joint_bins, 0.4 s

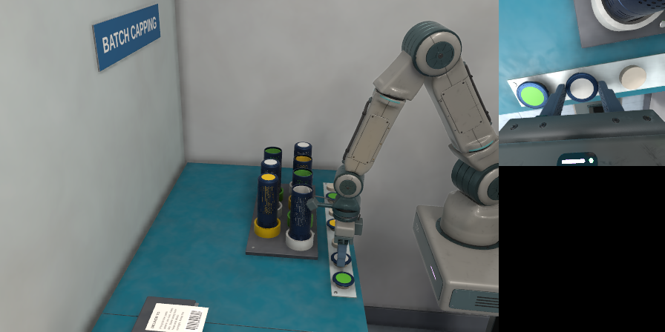R joints -21 27 -12 138 19 17 -4, 389 62 31, 0 0 -100, -6 -100 0, 53. Torso joints 488. Base. Camera 500 1059 756, 12 -89 -43, -99 -14 0

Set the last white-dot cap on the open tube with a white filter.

110 102 108 126 111 157 144 109 128 128 128 128
